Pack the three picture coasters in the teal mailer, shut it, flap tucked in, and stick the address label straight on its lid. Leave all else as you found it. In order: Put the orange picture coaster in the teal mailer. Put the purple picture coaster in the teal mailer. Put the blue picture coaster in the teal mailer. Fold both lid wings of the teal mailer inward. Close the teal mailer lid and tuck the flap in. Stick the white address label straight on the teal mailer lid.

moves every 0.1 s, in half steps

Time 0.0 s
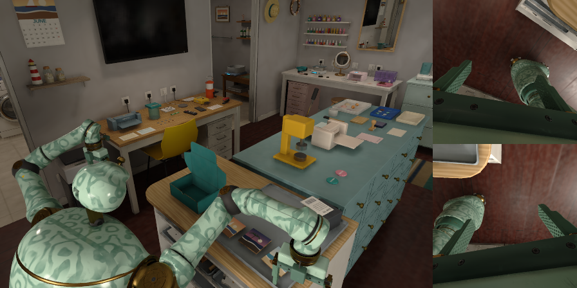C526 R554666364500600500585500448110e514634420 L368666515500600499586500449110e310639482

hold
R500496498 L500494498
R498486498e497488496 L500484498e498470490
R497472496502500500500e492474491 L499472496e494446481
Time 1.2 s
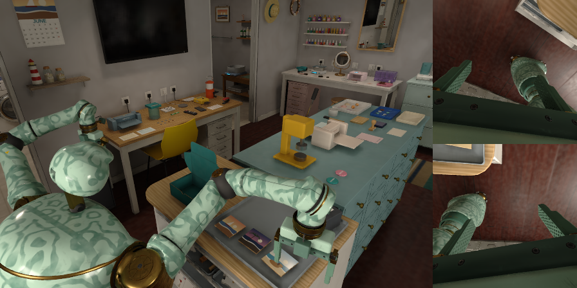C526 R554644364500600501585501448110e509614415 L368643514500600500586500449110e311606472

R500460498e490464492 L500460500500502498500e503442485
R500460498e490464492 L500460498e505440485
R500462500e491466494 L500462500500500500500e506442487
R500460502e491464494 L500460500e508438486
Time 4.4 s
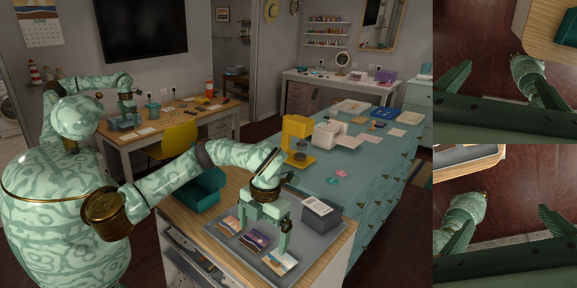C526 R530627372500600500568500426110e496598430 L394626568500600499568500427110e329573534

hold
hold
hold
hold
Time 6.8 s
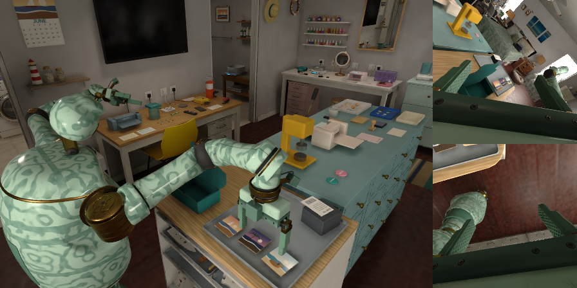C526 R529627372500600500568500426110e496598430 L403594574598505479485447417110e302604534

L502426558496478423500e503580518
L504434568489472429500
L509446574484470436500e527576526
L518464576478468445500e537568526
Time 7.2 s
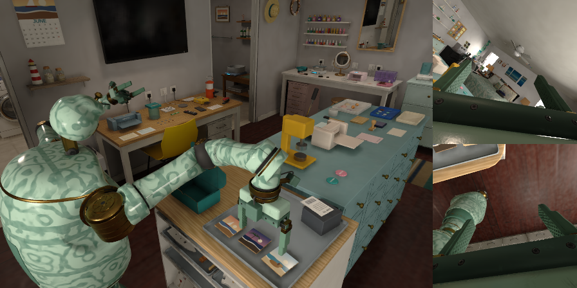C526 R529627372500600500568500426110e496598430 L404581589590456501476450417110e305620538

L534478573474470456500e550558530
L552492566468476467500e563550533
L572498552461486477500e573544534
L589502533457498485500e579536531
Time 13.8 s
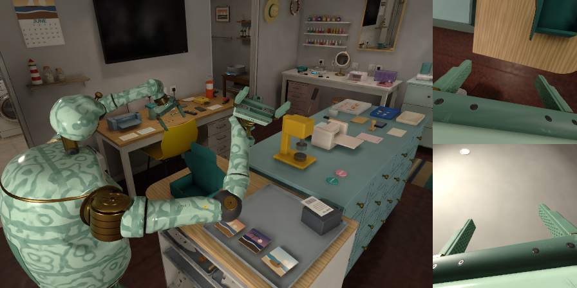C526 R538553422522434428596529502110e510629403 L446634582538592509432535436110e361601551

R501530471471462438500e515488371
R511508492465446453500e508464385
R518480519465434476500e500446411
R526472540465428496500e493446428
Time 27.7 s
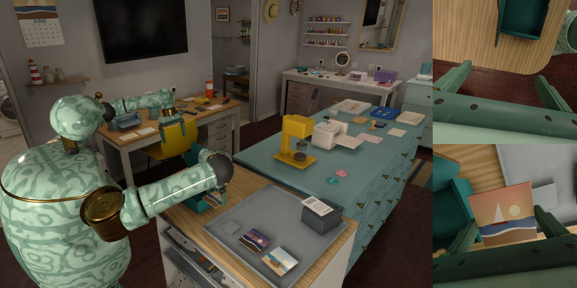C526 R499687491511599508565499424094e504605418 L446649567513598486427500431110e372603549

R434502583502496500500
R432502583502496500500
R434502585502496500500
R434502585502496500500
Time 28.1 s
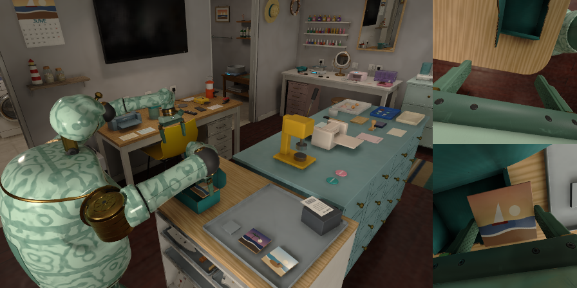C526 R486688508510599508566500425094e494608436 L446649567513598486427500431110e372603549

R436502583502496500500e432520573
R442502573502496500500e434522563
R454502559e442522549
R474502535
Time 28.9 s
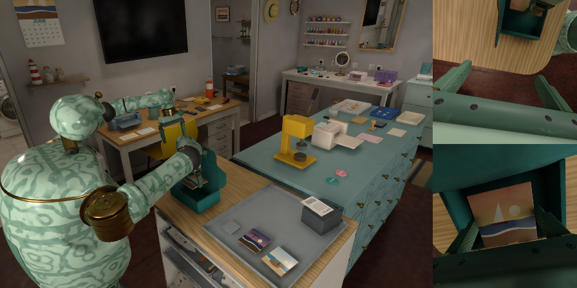C526 R473689525510599509568500427094e478614451 L446649567513598486427500431110e372603549

R504524501500498500500
R508548501
R509566503
R507572503
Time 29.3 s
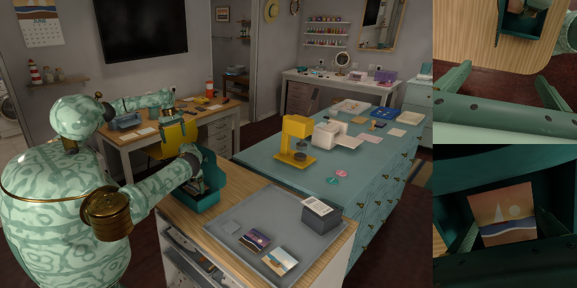C526 R474700526509599509569500427094e477621452 L446649567513598486427500431110e372603549

R502562502
R500544500
R500530500
R500520500
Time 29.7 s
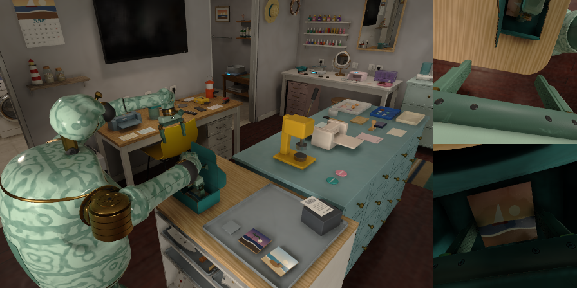C526 R475709526510599509569500427094e474629453 L446649567513598486427500431110e372603549

hold
hold
R500500498500498500516
hold
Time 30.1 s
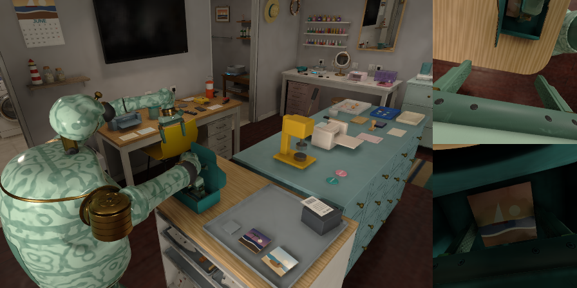C526 R475710526510599509569500428109e474630454 L446649567513598486427500431110e372603549

R500500498500500500500
hold
R498496500
R498480498
R497456494e515460495
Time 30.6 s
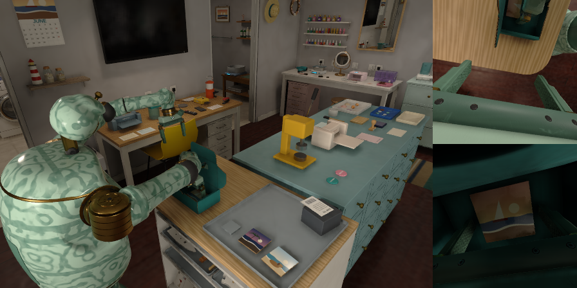C526 R474709526510599509569500428110e474628453 L446649567513598486427500431110e372603549

R496426487
R498406478
R510406464
R525418449
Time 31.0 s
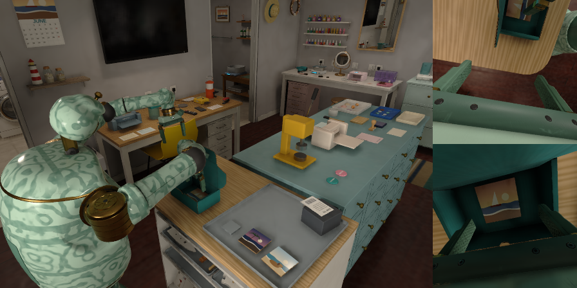C526 R475689520510599510569500428110e482613448 L446649567513598486427500431110e372603549

R547450433
R565482421e561466432
R573500418
R575502417498502500500
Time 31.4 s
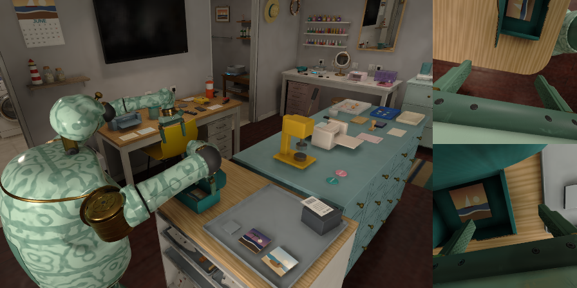C526 R489685503510599510569500428110e495605434 L446649567513598486427500431110e372603549

R575504417
R575506417
R575506417
R573504418
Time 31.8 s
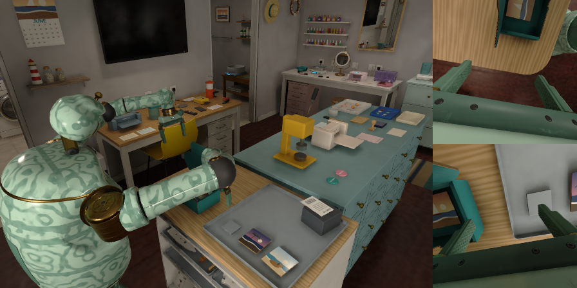C526 R505686486510599510569500427110e505605416 L446649567513598486427500431110e372603549

R573504418500502500500
R573504418
R573504418e515502424
R573504418e511506425
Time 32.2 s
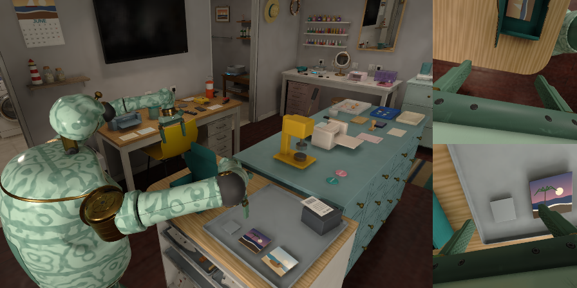C526 R519687470510599510568501427110e511606397 L446649567513598486427500431110e372603549

R573502420e507510428
R571506420
R563502432
R551502442
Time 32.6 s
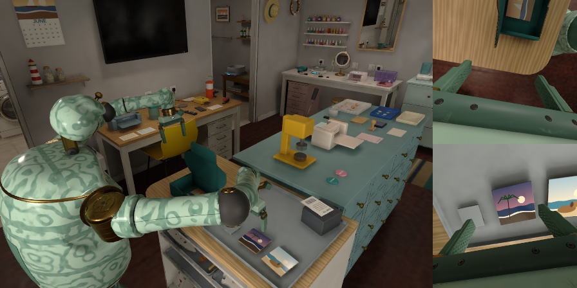C526 R536688452510599510568501427110e512609382 L446649567513598486427500431110e372603549

R528500466
R508500490
hold
hold
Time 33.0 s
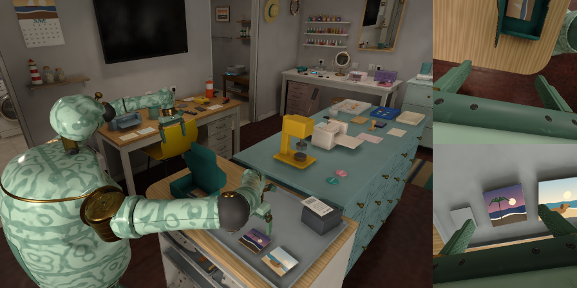C526 R538688449510599510568501427110e511610379 L446649567513598486427500431110e372603549

R498524498
R497550496
R497564496
R498566498
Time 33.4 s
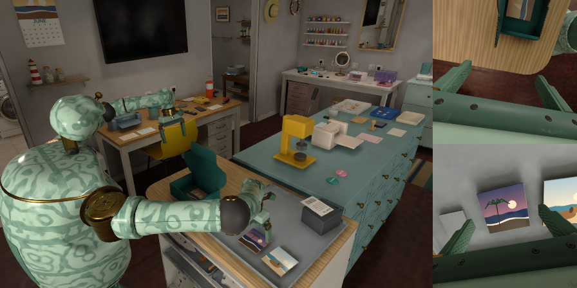C526 R538699449510599510568500427110e512614380 L446649567513598486427500431110e372603549

R496556499
R498542498
R498532498
R498524498
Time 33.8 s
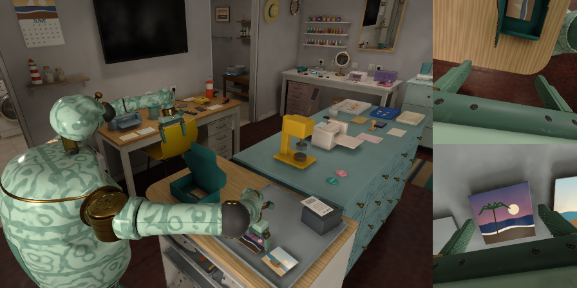C526 R538707449510599510568500427110e512620383 L446649567513598486427500431110e372603549

R500512500
R500502500
hold
hold
R500498500500498500481
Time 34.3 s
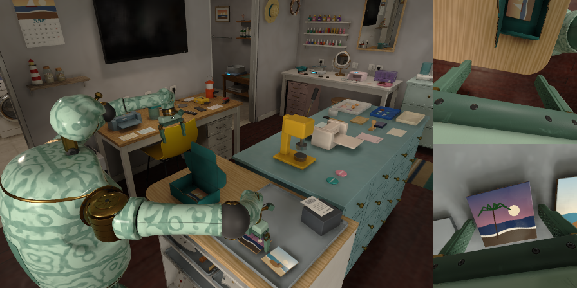C526 R538709449510599510568500427110e512620383 L446649567513598486427500431110e372603549

hold
hold
R498500498500500500494
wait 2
R500496500
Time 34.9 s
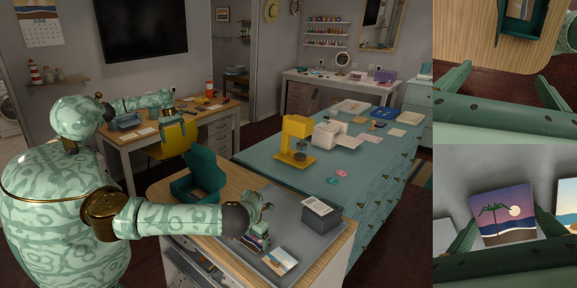C526 R538709449510599510569501427094e512620383 L446649567513598486427500431110e372603549

R500480500
R500456500e499470492
R496426503e498458488
R489408508
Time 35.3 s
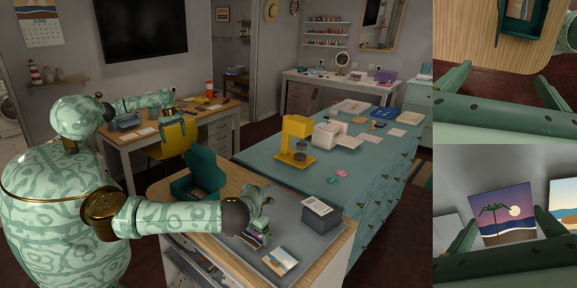C526 R538700449510599510569500427094e512615381 L446649567513598486427500431110e372603549

R471416530
R453436553
R440464572
R433488579
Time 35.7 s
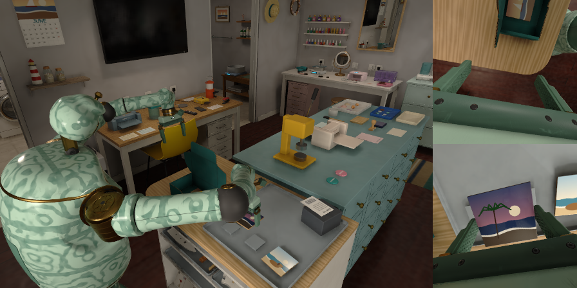C526 R529686459510599510569500427094e512608387 L446649567513598486427500431110e372603549

R429498580500500500500
R429500580e488488581
R431500580e483488584
R431500580
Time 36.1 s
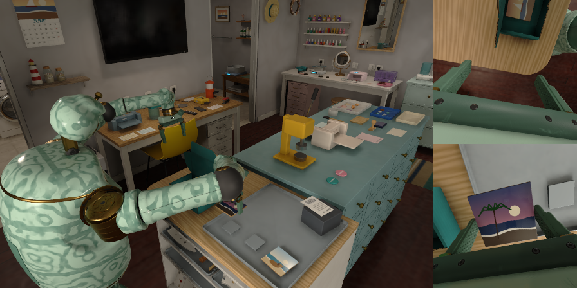C526 R514687477510599509569500427094e509606405 L446649567513598486427500431110e372603549

R429502580
R429502580
R431502578
R431500578
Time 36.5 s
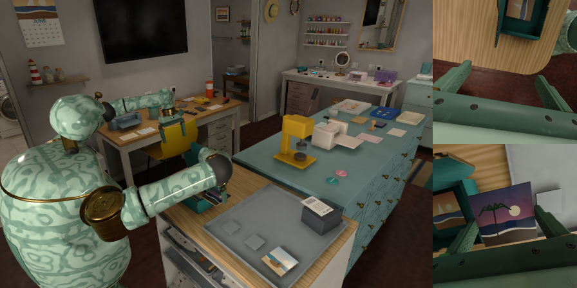C526 R498687495510599509569499427094e502606423 L446649567513598486427500431110e372603549

R429500580
R429502580
R431502578
R433500577
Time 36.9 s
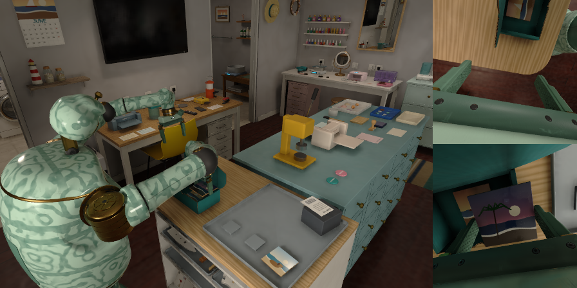C526 R483688512510599509569499427094e490610440 L446649567513598486427500431110e372603549

R439500568502498500500e436512560
R451500556
R473498531
R492498510
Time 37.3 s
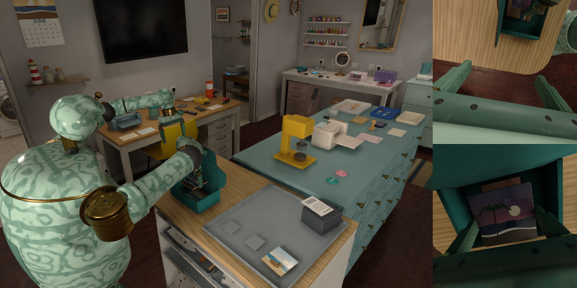C526 R472688524510599509569500428094e479613451 L445649567513598486427500431110e372603549

hold
hold
R505524503
R507548507
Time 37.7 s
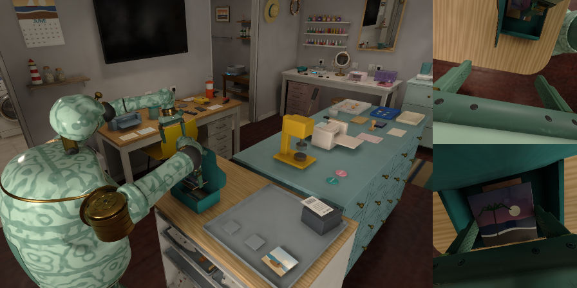C526 R473690525510599509569500428094e478614451 L446649567513598486427500431110e372603549

R507566507
R507570505
R503560504
R500544502
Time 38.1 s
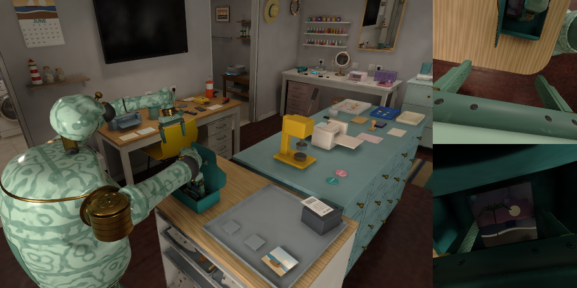C526 R474704526510599509569500428094e475625453 L446649567513598486427500431110e372603549

R500528500
R500518498
R500508498
hold
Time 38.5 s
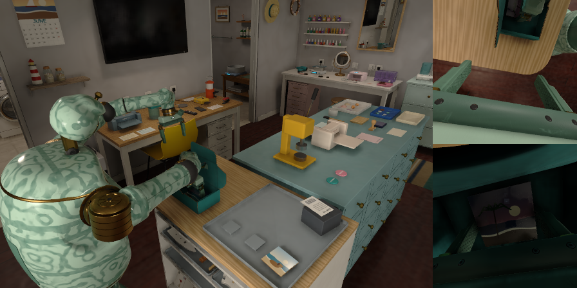C526 R474709526510599510569500428094e474628454 L446649567513598486427500431110e372603549

hold
R500502498500500500516
hold
hold
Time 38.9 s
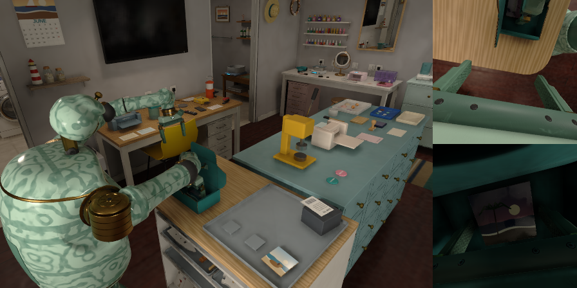C526 R474709526510599509569500428110e474629454 L446649567513598486427500431110e372603549

R500500500
R500496500
R498480498
R497458494
R494428487e525440489
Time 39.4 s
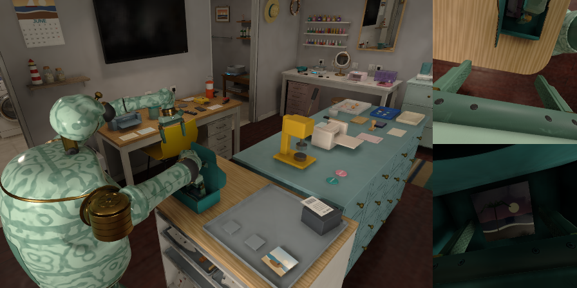C526 R474705526510599510569500428110e476625453 L446649567513598486427500431110e372603549

R496408478e533422478
R509408462e543422466
R525422447498502500500
R545452433
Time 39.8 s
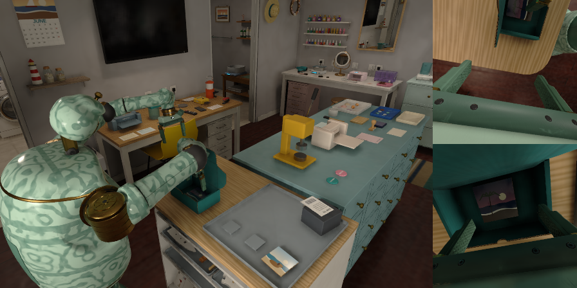C526 R476686518511599510569500427110e485609446 L446649567513598486427500431110e372603549

R561482424498502502500
R569498419498504502500
R571502418
R569502419500502500500
